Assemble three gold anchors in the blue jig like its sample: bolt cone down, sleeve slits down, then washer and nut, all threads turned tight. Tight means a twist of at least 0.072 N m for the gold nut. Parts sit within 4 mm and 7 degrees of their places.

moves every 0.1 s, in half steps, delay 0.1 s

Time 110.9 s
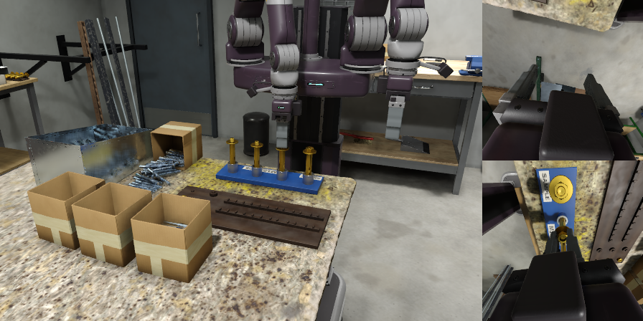C524 R525599502500600500466500406018e516478533 L584576466500600500537500593094e586464509

R501500504499614498500e503498492 Le501500502
R501500502501614497500
R501500502501614497500
R499500503499614498500
R499500503499614498500
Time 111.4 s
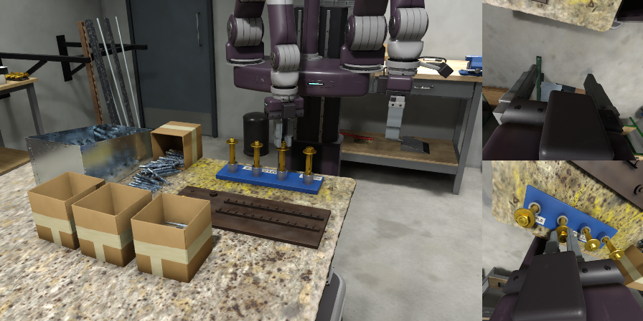C524 R525599502499600500401500486018e517478532 L584576466500600500537500593094e586464509

R499500503499614498500
R501500502499612498500
R501500502499612498500
R499500503499612498500
R499500503499614498500
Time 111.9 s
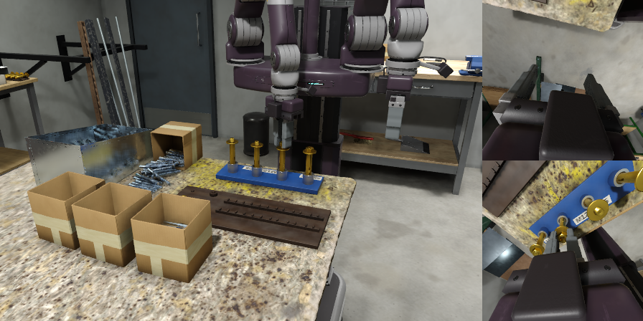C524 R525599502499600500442499581018e517478532 L584576466500600500537500593094e586464509

R501500502499614498500
R501498502499614498500
R499498503499612498500
R499498503499614498500
R501498502499614498500
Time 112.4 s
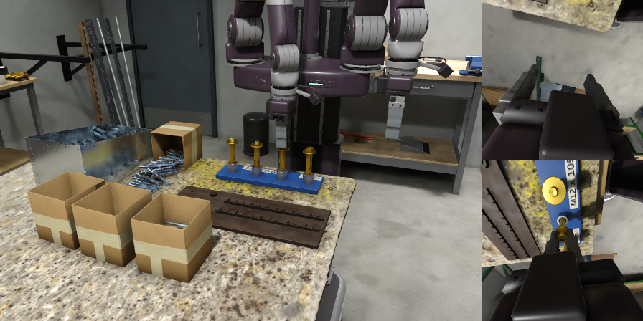C524 R525599502500600500545500589018e516478532 L584576466500600500537500593094e586464509

R501498502500588500511
R501498502500542500500
R499498503498510501500
hold
hold
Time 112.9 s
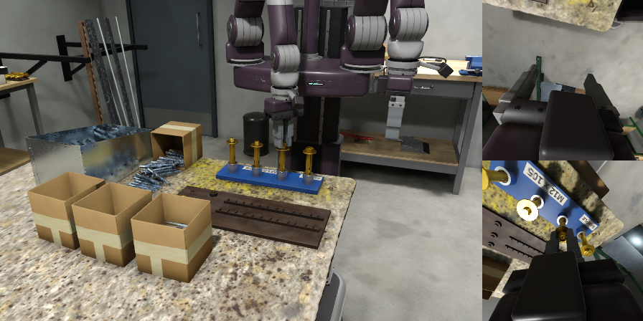C524 R525600502499600500589500546018e516478532 L584576466500600500537500593094e586464509

hold
R499500503500474500500
R499500503500428500500
R500498504500396500500
R499498503500388500500
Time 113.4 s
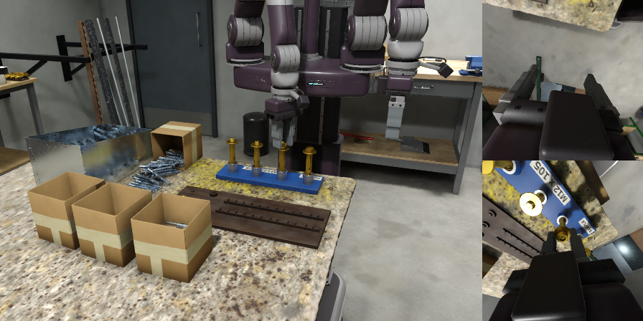C524 R525600502500600500574500567029e516478532 L584576466500600500537500593094e586464509

R499498503500386500500
R499498503500386500500
R499500503500386500500
R500500504501388502500
R500498504499386503500
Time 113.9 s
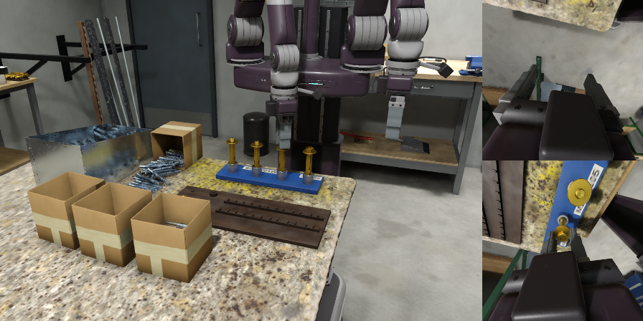C524 R525600502500600500476500597029e516478533 L584576466500600500537500593094e586464509

R499498503500386500500
R497498503500388500500
R499498503500388500500
R499500503501386502500
R499500503499386503500
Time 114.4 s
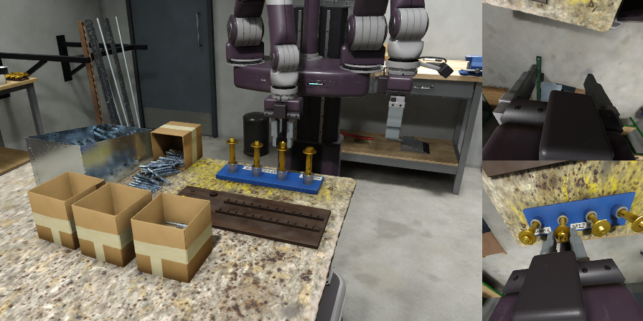C524 R525599503500600500403500523029e516478533 L584576466500600500537500593094e586464509

R499498503498388501500
R499498503500386500500
R499498503501386502500
R499498503499386503500
R499498503500386500500
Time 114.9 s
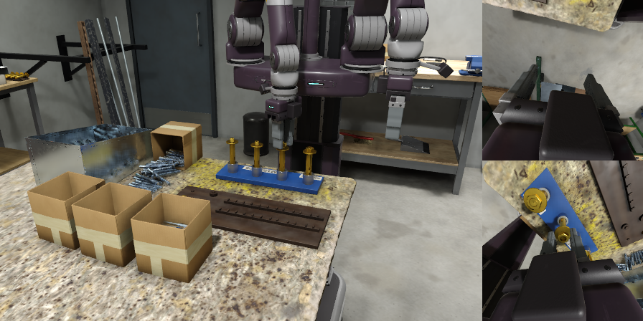C524 R525600503500600500435500424029e516478533 L584576466500600500537500593094e586464509

R499498503500388500500
R499498503498386501500
R499498503498386501500
R499498503501386502500
R499498503501388502500e502498493 Le501500502
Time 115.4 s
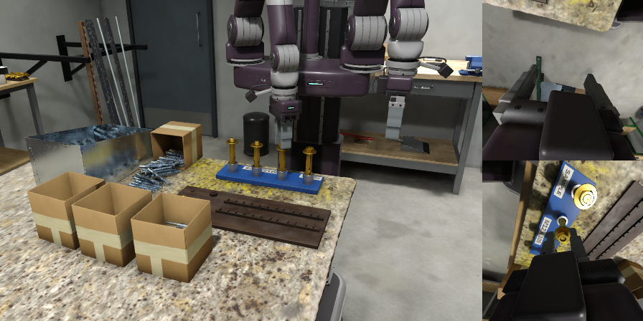C524 R525600503500600500538500408029e516478533 L584576466500600500537500593094e586464509

R499500503498414501500
R499500503498460501500
R499498503500490500500
hold
hold
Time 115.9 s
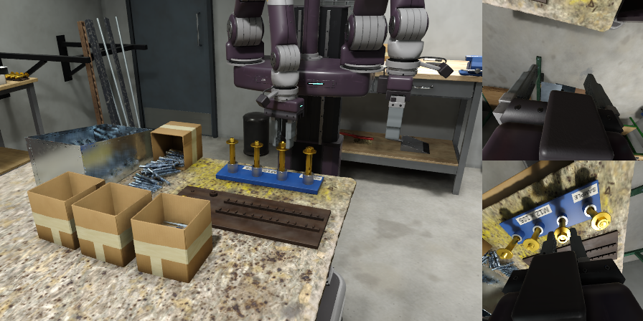C524 R525600502500600500584500446029e517478532 L584576466500600500537500593094e586464509

hold
R499498503500500500484
hold
hold
hold
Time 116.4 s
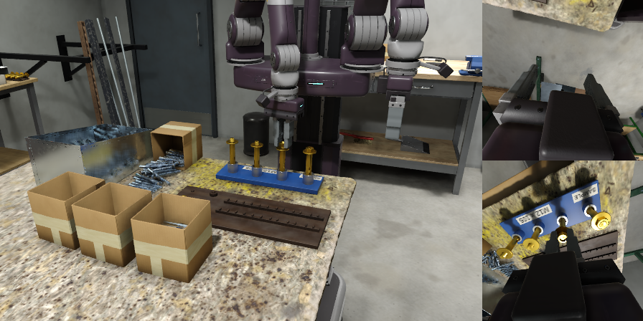C524 R525600502500600500584500446018e517478532 L584576466500600500537500593094e586464509

R499498503499528498492
R499498503499574498500
R499498503499604498500
R499498503500612500500
R499498503500614500500
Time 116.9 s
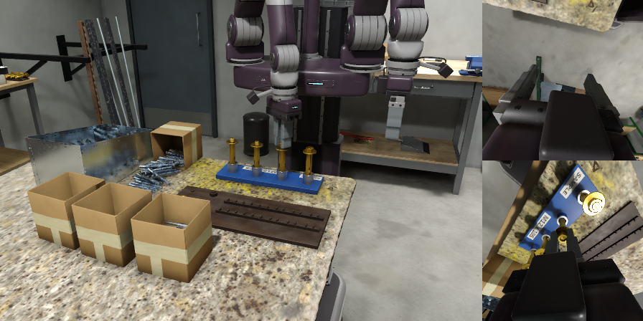C524 R525600502500600500541500409018e516478532 L584576466500600500537500593094e586464509

R499498503499614498500
R499498503499612498500
R499498503499614498500
R499498503501614497500
R501498502501612497500
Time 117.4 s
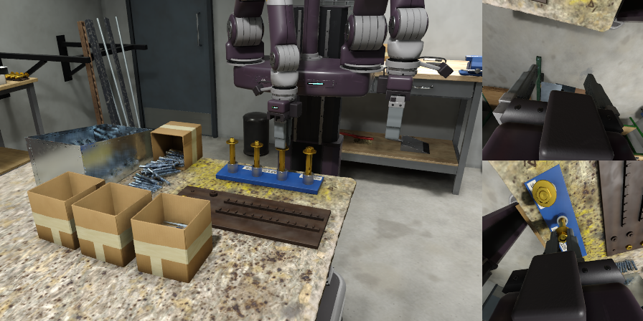C524 R525600502500600500437500422018e516478532 L584576466500600500537500593094e586464509

R501498504499612498500
R500498504499614498500
R499498503499614498500
R499498503501614497500
R501498502501614497500
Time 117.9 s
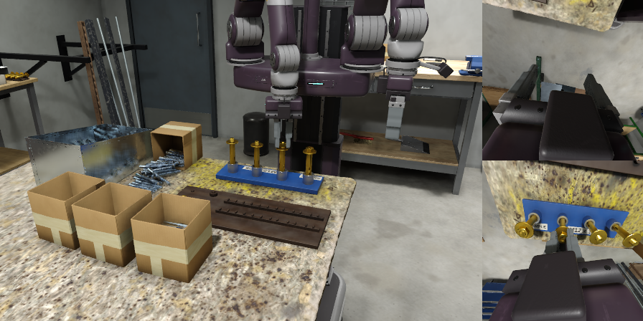C524 R525600502499600500402500518018e516478533 L584576466500600500537500593094e586464509

R501498504499616498500
R501498504499614498500
R499498503499612498500
R499498503499614498500
R499498503499614498500
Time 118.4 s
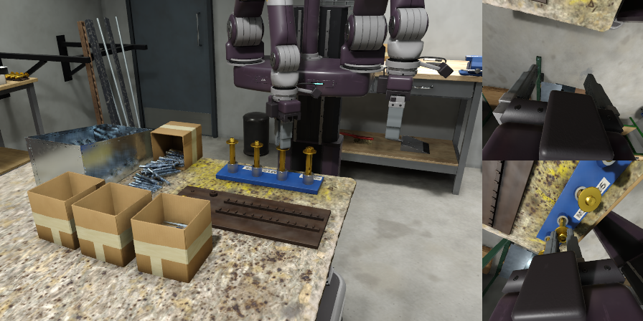C524 R525600502500600500471500596018e516478532 L584576466500600500537500593094e586464509

R499498503499614498500
R499498503499614498500
R501498502499614498500
R501498502499612498500
R501498502499588498511
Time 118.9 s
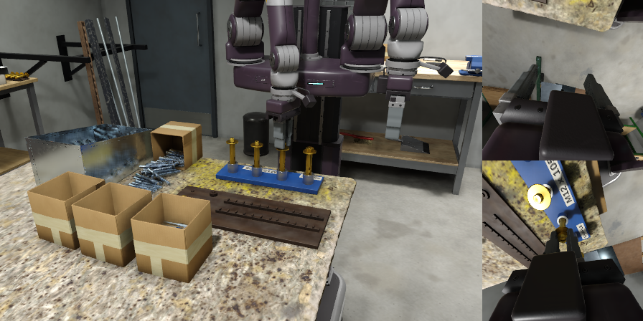C524 R525600502500600500572500570018e516479533 L584576466500600500537500593094e586464509

R499498503500542500500
hold
hold
R500500504500472500500
R500500504498426501500
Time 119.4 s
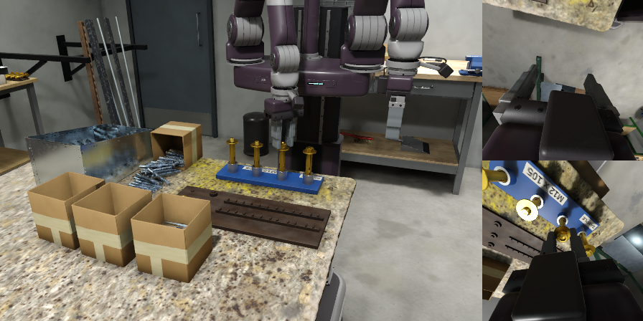C524 R525600502500600500588500548029e516479533 L584576466500600500537500593094e586464509

R499498503498396501500
R499498503500388500500
R499498503500386500500
R499498503500388500500
R499498503500386500500
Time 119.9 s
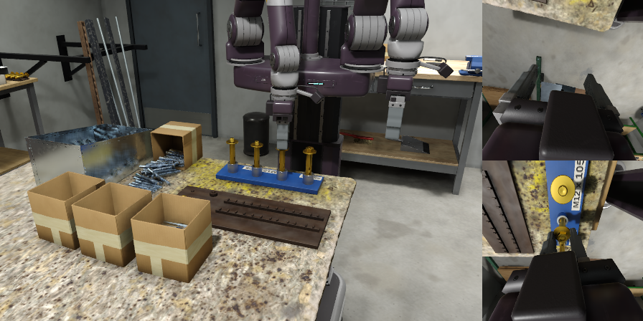C524 R525600503500600500508500600029e516479533 L584576466500600500537500593094e586464509

R499498503501386502500e502498493 Le501500502
R499498503499386503500
R499500503500388500500
R499498503500386500500
R499498503500386500500
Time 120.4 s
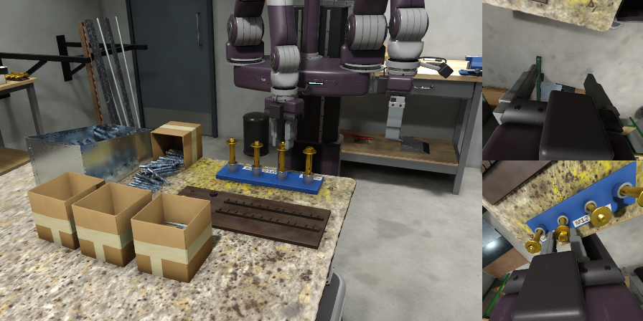C524 R525600503500600500415500553029e516478532 L584576466500600500537500593094e586464510

R499498503500386500500
R499498503499386503500
R499498503499386503500
R499500503500388500500
R499500503500386500500
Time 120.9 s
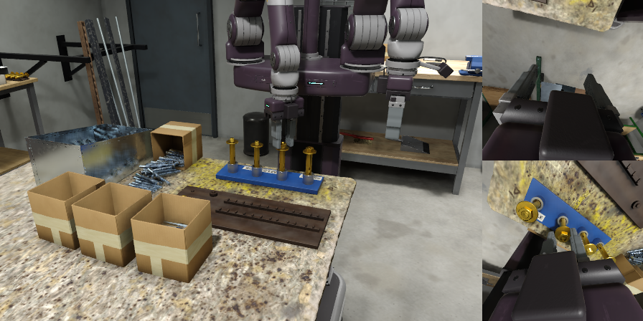C524 R525600502500600500414500449029e517478532 L584576466500600500537500593094e586464510

R499498503499388503500
R499498503499386503500
R499498503500386500500
R499498503500386500500
R499498503498388501500
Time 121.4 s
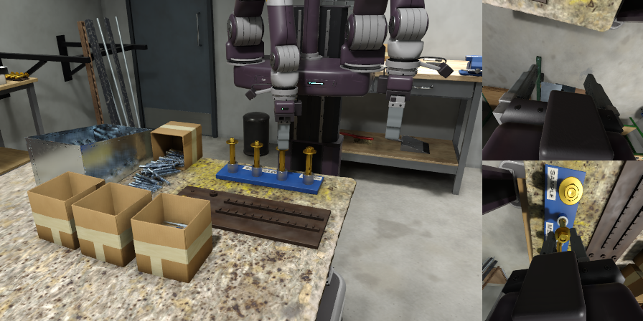C524 R525600502500600500506500400029e516478532 L584576466500600500537500593094e586464510

R499498503498388501500
R499498503501386502500
R499498503501412502484
R499500503500458500500
hold
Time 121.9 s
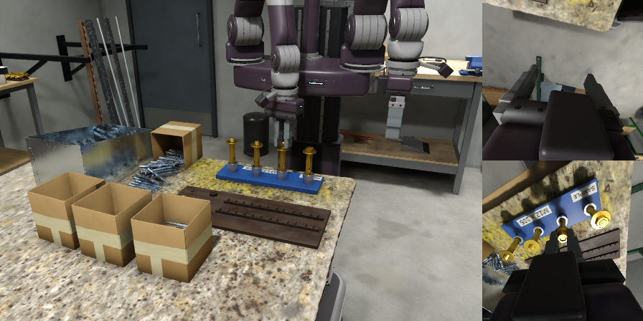C524 R525600502500600500584501445019e516478532 L584576466500600500537500593094e586464510

hold
R499500503497528499492
R499500503499574498500
R499500503500604500500
R499500503500612500500
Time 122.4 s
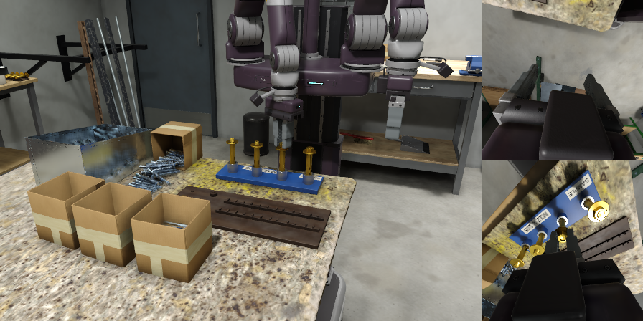C524 R525600502500600500559500420018e516478532 L584576466500600500537500593094e586464510

R499500503499614498500
R499500503499614498500
R499500503499612498500
R499500503499612498500
R499500503501612497500
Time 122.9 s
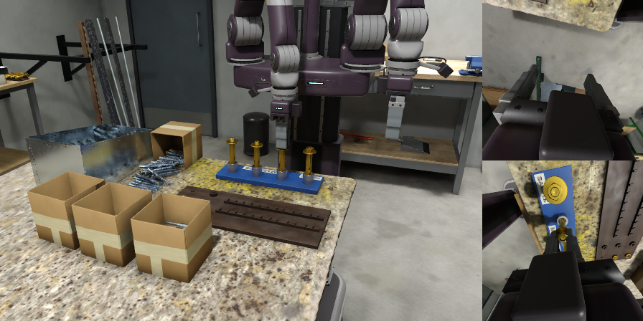C524 R525600503500600500456499410018e516478533 L584576466500600500537500593094e586464510

R501500502501614497500
R499500503499614498500
R500500504499612498500
R499500503499614498500
R499500503501614497500
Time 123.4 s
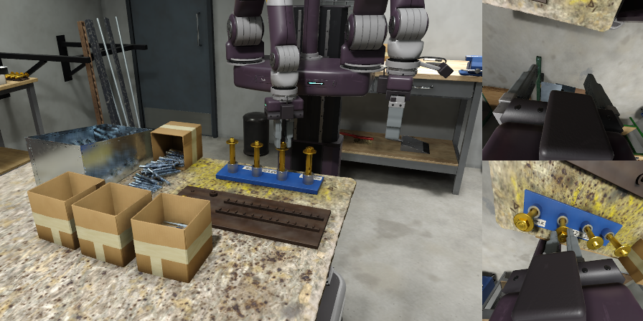C524 R525600503500600500400500498018e516479533 L584576466500600500537500593094e586464510

R499500503501612497500
R501500502499614498500
R501500504499612498500
R501500504499614498500
R499500503499614498500
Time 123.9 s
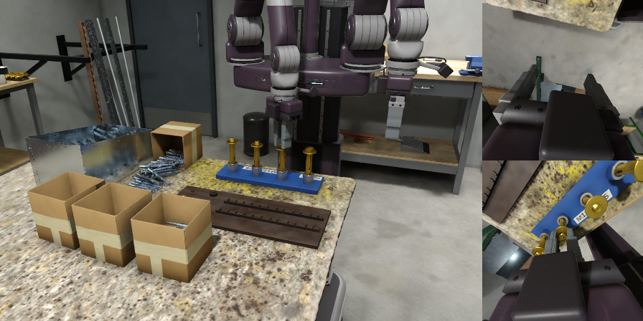C524 R525600503500600500451500587018e516479533 L584576466500600500537500593094e586464510

R499500503499614498500
R499500503499614498500
R501500502499614498500e502498493 Le501500502
R501500502499614498500
R501500502499614498500
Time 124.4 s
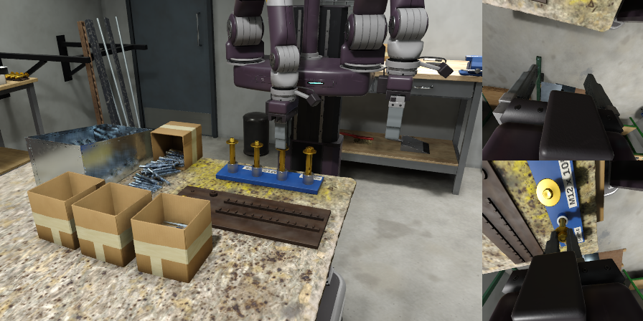C524 R525600503500600500555500583018e516479532 L584576466500600500537500593094e586464510

R499500503499588498500
R499498503500542500500
R501498502500510500500
hold
hold
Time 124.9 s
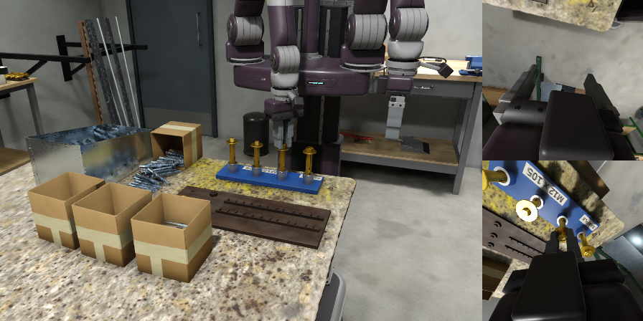C524 R525600503500600500589500546018e517479532 L584576466500600500537500593094e586464510

R499498503499498498511
hold
hold
hold
R499500503500474500500
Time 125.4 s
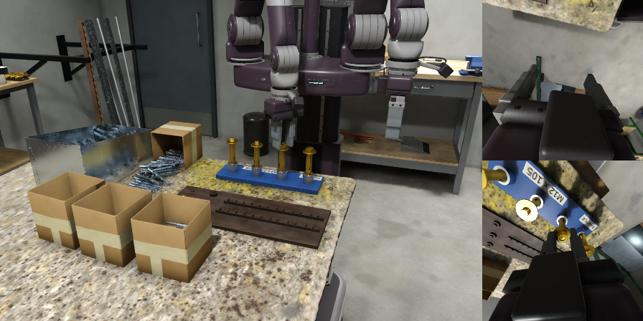C524 R525600502500600500589500546029e516478532 L584576466500600500537500593094e586464510

R499500503500428500500
R499498503498396501500
R499498503498388501500
R500498504501386502500
R499498503501386502500
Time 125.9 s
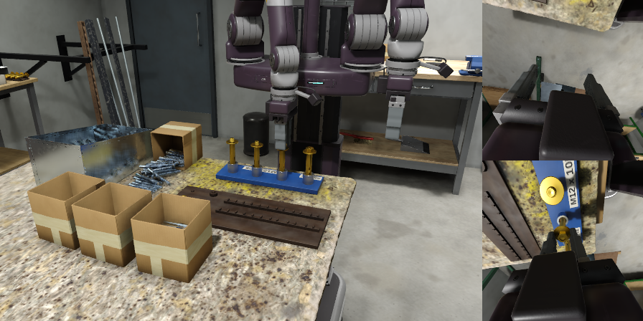C524 R525600502500600500529500596029e516478532 L584576466500600500537500593094e586464510

R499500503500386500500
R497500503500386500500
R497498503500386500500
R499498503498386501500
R499498503498386501500
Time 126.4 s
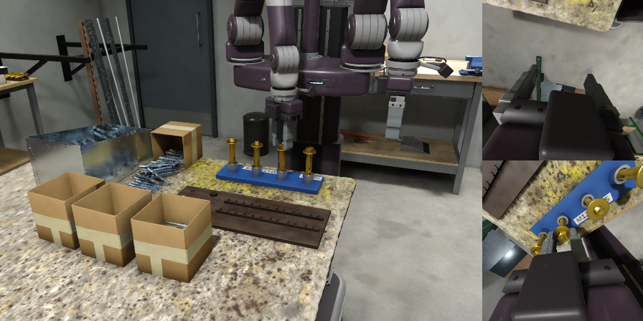C524 R525600502500600500428500570029e516479532 L584576466500600500537500593094e586464510

R499498503501388502500
R499498503501388502500
R499500503500386500500
R499498503498386501500
R499498503499386503500
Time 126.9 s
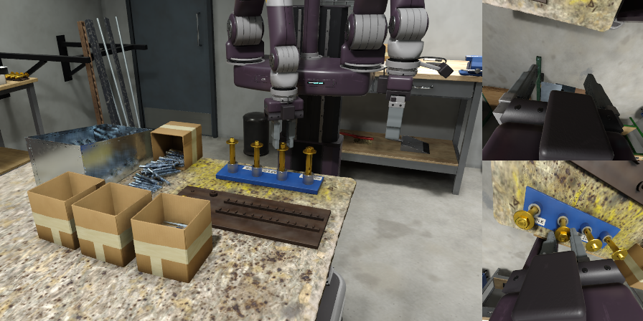C524 R525600502500600500405500469029e516479532 L584576466500600500537500593094e586464510

R500498504499386503500
R499498503500388500500
R499498503500388500500
R499500503499388503500
R499500503499386503500
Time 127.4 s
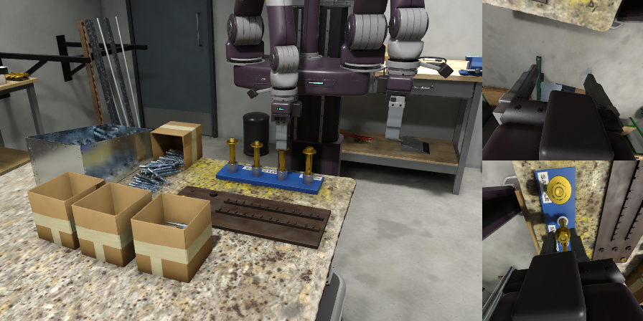C524 R525600503500600500484500401029e516479532 L584576466500600500537500593094e586464510

R499498503500386500500
R499498503500388500500
R499498503498388501500
R499498503498414501484
R499498503500458500500
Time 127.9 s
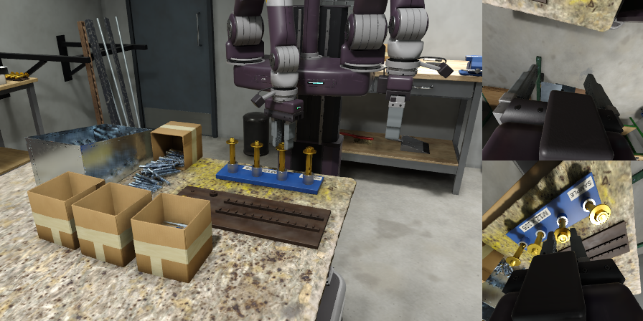C524 R525600503500600500578500438025e516479533 L584576466500600500537500593094e586464510

hold
hold
R499498503500526500492
R499498503500572500500
R499498503500604500500
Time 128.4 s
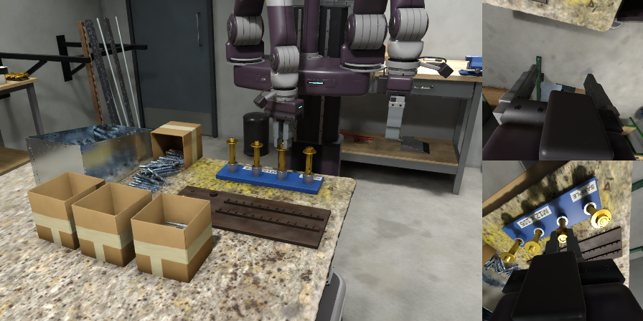C524 R525600502500600500575500434018e516479532 L584576466500600500537500593094e586464510

R499498503499614498500
R499498503499614498500
R499498503500614500500
R499498503500612500500
R499498503499612498500
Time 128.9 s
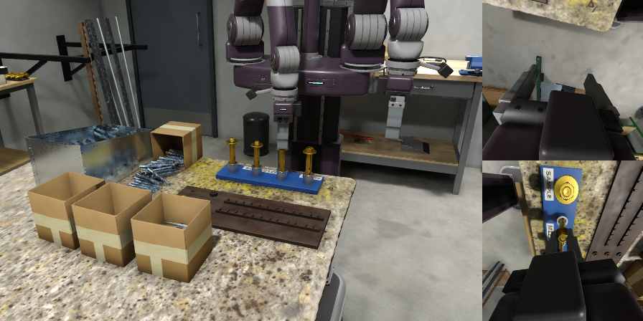C524 R525600502499600500477500403018e516479533 L584576466500600500537500593094e586464510

R499498503499616498500
R499498503499614498500
R501498504499614498500
R501498502499614498500e502498493 Le501500502
R499498503499612498500
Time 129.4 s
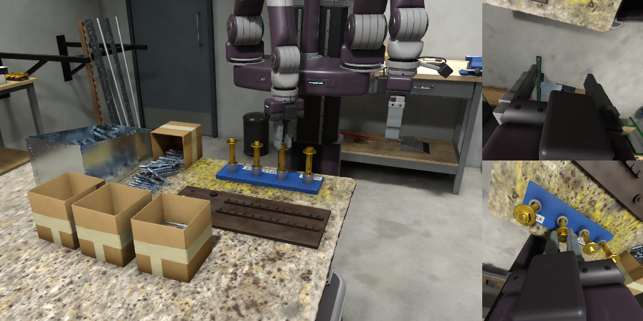C524 R525600503499600500403499476018e517479533 L583576466500600500537500593094e586464510

R499498503499614496500
R499498503499614496500
R501498502499612498500
R501498502499614498500
R501498502499614498500
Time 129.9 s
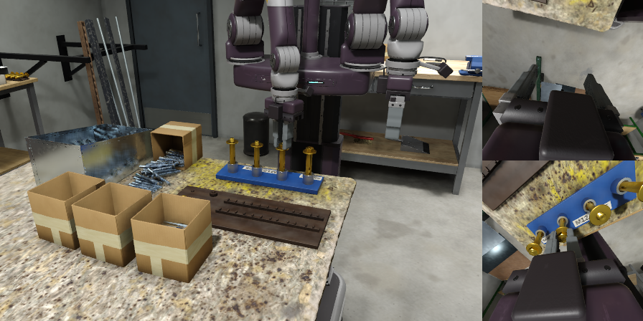C524 R525600503499600500434499575018e517479532 L583576466500600500537500593094e586464510

R501498502499612498500
R499498503499614498500
R499498503499614498500
R499498503499614498500
R501498502497612499500
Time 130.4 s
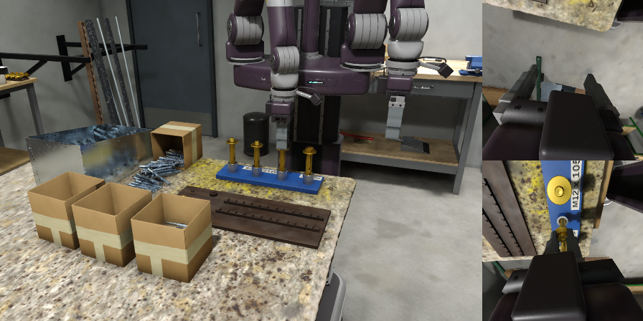C524 R525600502500600501536499593018e516479532 L584576466500600500537500593094e586464510

R501498502497614499500
R499498503499588498511
R499498503499542498500
R499498503500510500500
hold
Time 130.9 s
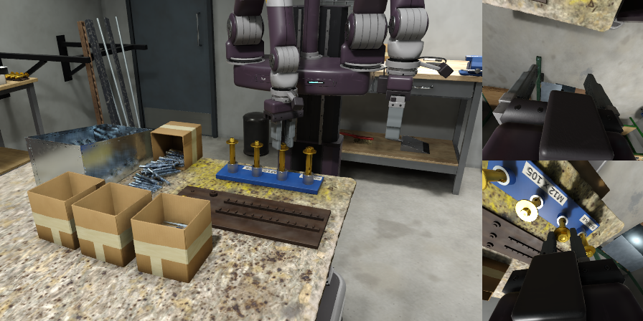C524 R525600502500600500589500546029e516479532 L584576466500600500537500593094e586464510

R499498503500474500500
R500500504500428500500
R500500504498396501500
R499498503498386501500
R499498503500386500500
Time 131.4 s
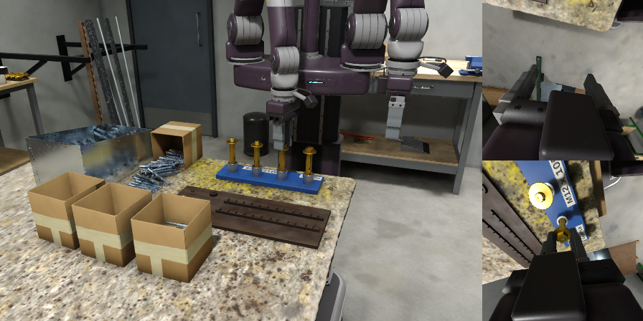C524 R525601503500600500549500587029e516479532 L584576466500600500537500593094e586464510

R499498503501386502500
R499498503501386502500
R499498503500386500500
R499498503500386500500
R499498503500388500500
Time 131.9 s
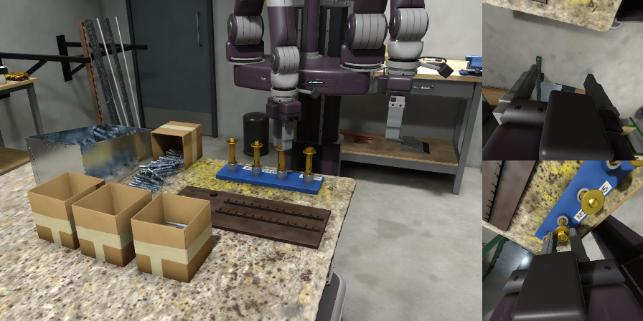C524 R525600503500600500446500584029e516479532 L584576466500600500537500593094e586464510

R499498503500386500500
R499498503498384501500
R499500503499386503500
R499500503501388502500
R499498503501388502500
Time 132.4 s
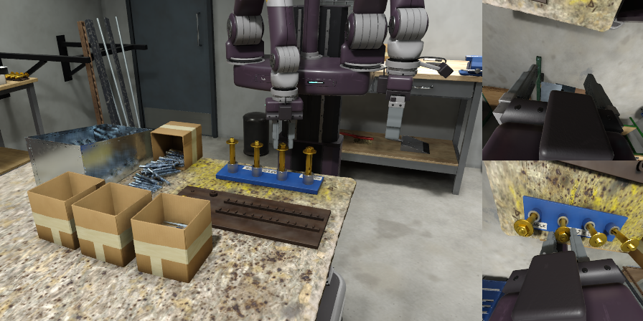C524 R525601502500600500400500490029e516479533 L584576466500600500537500593094e586464510

R499498503500386500500
R500498504500386500500
R497498503498386501500
R497498503498386501500
R499500503499388503500
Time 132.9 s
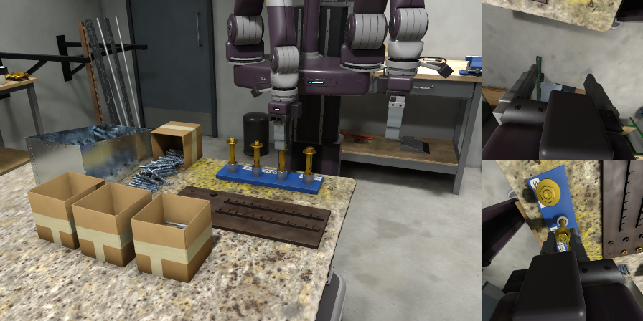C524 R525600502500600500463500407029e516479533 L584576466500600500537500593094e586464510

R499500503499386503500
R499498503501386502500
R499498503500386500500
R499498503500388500500
R499498503498414501500
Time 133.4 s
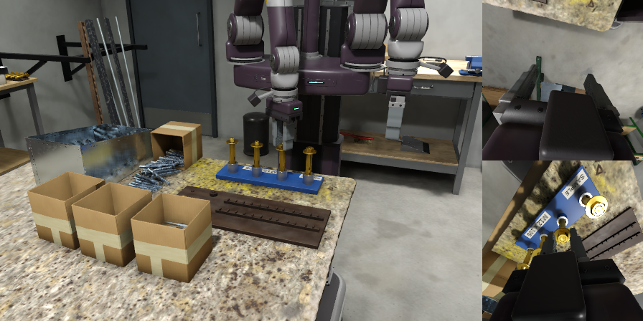C524 R525601503500600500565500424029e516479533 L584576466500600500537500593094e586464510

R499498503498460501500
R499498503500490500500
hold
hold
hold
R500500504500500500484
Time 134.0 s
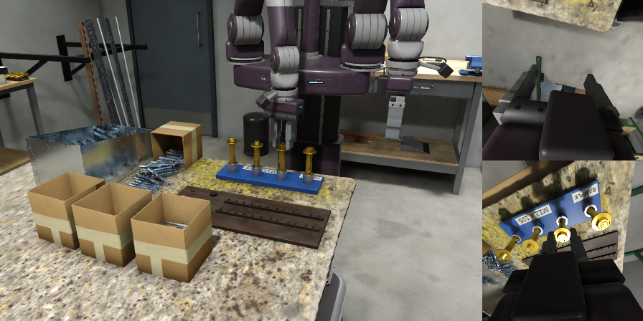C524 R525600502500600500584500446029e516479533 L584576466500600500537500593094e586464510

hold
R499498503
hold
R499498503500528500500
R499498503499574498492e502496493 Le501500502
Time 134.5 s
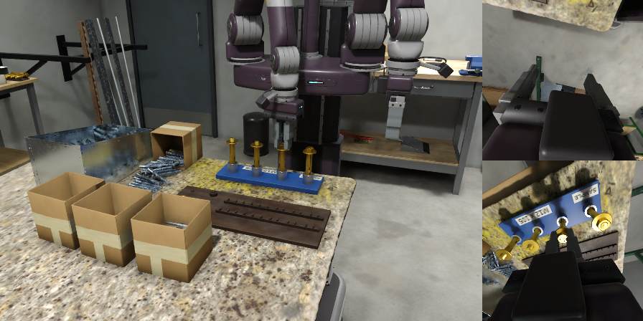C524 R525601503500600500583500444019e516479533 L584576466500600500537500593094e586464510

R499498503499604498500
R499498503500612500500
R499498503500612500500
R499498503499614498500
R499498503499612498500
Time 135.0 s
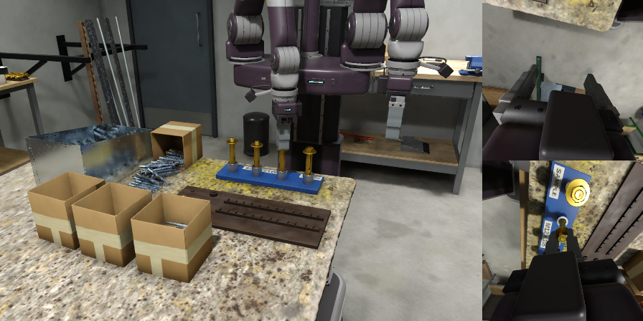C524 R525601503500600500498500400018e517479532 L584576466500600500537500593094e586464510

R499498503499614498500
R499498503501616497500
R499498503501614497500
R501498502499614498500
R501498504499614498500
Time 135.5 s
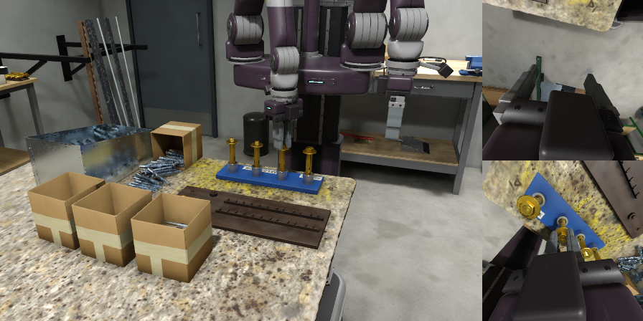C524 R525601502500600500411500455018e516479532 L584576466500600500537500593094e586464510

R501498504499614498500
R499498503501614497500
R499498503501614497500
R499498503499616498500
R500498504499614498500
